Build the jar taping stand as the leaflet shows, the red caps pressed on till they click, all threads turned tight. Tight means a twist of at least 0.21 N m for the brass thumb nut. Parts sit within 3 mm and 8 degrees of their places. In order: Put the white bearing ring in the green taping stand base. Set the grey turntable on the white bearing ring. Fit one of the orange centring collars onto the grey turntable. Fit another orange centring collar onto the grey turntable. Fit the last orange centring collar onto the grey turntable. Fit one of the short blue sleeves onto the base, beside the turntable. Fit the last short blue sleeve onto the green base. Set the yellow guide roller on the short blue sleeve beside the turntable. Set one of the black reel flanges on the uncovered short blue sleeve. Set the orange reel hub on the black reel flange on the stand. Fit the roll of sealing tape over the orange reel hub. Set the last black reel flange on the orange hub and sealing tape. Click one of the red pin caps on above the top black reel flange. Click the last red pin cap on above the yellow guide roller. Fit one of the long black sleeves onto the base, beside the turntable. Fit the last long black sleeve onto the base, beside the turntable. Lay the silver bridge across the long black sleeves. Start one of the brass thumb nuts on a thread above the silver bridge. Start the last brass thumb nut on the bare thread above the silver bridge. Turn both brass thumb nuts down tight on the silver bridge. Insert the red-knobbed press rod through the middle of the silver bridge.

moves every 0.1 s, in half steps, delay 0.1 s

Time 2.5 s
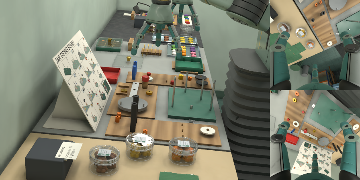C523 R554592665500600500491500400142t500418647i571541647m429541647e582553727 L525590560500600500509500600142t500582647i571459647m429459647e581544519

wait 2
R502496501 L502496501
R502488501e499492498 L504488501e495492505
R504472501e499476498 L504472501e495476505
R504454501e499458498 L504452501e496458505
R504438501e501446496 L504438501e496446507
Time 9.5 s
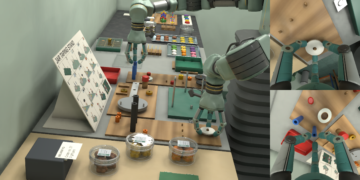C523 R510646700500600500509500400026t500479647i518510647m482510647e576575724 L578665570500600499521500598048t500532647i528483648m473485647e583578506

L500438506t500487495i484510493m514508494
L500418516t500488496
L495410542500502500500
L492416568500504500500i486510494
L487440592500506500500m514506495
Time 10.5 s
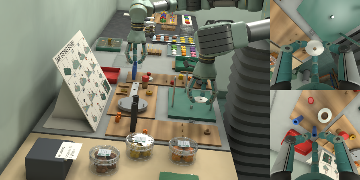C523 R510646700500600500509500400026t500479647i518510647m482510647e576575724 L573647598500600499526501597046t500531646i527484647m474485646e565571528

L485546600502506501500
L488548588502506501500
L490544566
L497536543
L499522520
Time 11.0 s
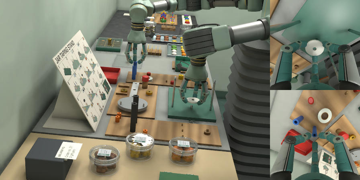C523 R510646701500600500509500400026t500479647i518510647m482510647e576575724 L570657618501600499530500596046t500531646i527484647m474485646e558580550

hold
hold
hold
hold
hold
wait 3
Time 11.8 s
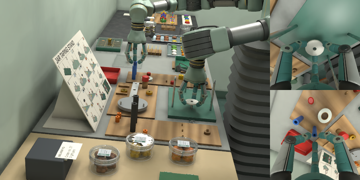C523 R510646701500600500509500400026t500479647i518510647m482510647e576575724 L569659620500600500530500595046t500531646i527484647m474485646e558582553

L502506499
L504516499
L504520499
L504516499
L502510499
L502508499
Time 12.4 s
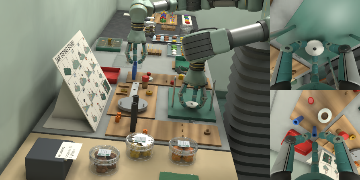C523 R510646700500600500509500400026t500479647i518510647m482510647e576575724 L570663620500600500530500596046t500531646i527484647m474485646e558584553

hold
L502502499
Li486511494m514506495
hold
hold
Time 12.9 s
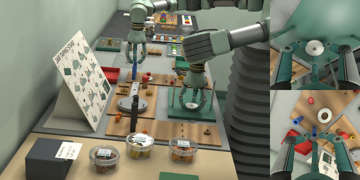C523 R510646700500600500509500400026t500479647i518510647m482510647e576575724 L570664620500600500530500596046t500531646i527484647m474485646e558585553

L502502499
L501506498
L501506498
L502504499
L502504499
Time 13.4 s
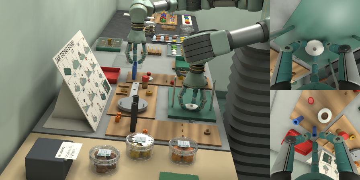C523 R510646700500600500509500400026t500479647i518510647m482510647e576575724 L570665620500600500530500596046t500531646i528485646m475485646e559585553

L502504499500500500500
hold
hold
L502498499500500500500
hold
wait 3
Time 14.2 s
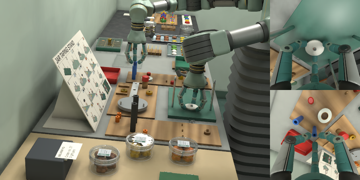C523 R510646700500600500509500400026t500479647i518510647m482510647e576575724 L570665620500600500530500596046t500531646i528485646m475485646e559586554

hold
Li485509495m512507496
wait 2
L502500499t500495499i493504498m506503498
L502502499500502500500t500501500i500501500m500499500
L502504499t500502500i502499500m499499500
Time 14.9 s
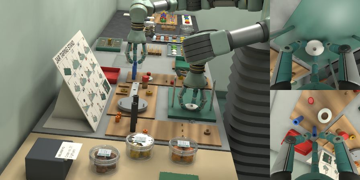C523 R510646701500600500509500400026t500479647i518510647m482510647e576575724 L570665620500600500530500595046t500531646i528484646m475485646e559585554

Lt500503500i503499500m498498500
L501492496500502500500t500504500i504498500m497498500
L500476494t500506500i506497500m493496500
L490450483t500505500m493496500
L478428467i502499500m495498500
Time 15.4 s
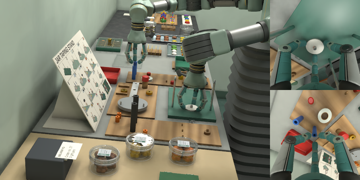C523 R510646701500600500509500400026t500479647i518510647m482510647e576575724 L570664619500600500531500595055t500536646i532482646m471483646e558585553

L461422446
L443428426
L425444417500502500500
R502496499 L411460418
L396476432500504500500
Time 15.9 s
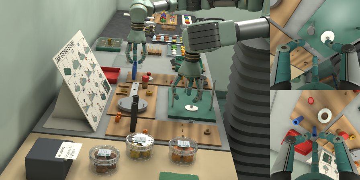C523 R510646700500600500509500400026t500479647i518510647m482510647e576575725 L560649608499600500532500595062t500539646i534481646m466481646e560572540

L385488450t500502500i501499500m499499500
L380502476t500510500i508495500m491495500
L379510504500502500500t500518500i515491500m484491500
L383516532500504500500t500524500i521487500m479488500
L390520555t500524500i524486500m477486500
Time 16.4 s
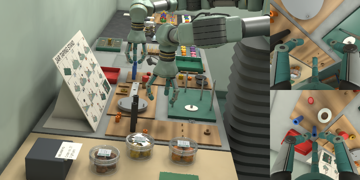C523 R510645700500600500509500400026t500479647i518510647m482510647e576575725 L535648598500600500533500594079t500548647i541477647m459477646e561567536

L401522568m483490500
L413522576499502502500t500512500
L433518571t500506500
L453512558
L473508536t500499500
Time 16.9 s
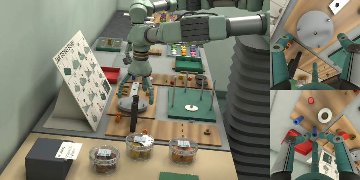C523 R510646701500600500509500400026t500479647i518510647m482510647e576575725 L513653612501600500535500594133t500575647i564463647m436463647e555572560

L488502515
hold
hold
hold
L502500499
